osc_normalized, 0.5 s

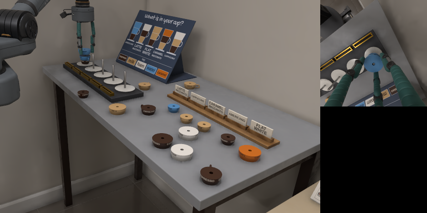R 553 405 93, 0 1 -100, -17 99 1, 56. Base. Camera -18 -987 444, 55 74 -39, 81 -58 5

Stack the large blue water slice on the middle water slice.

[0.000, 0.000, -0.051, 0.000, 0.000, 0.000, -0.13, 0.000, 0.000, 0.000]
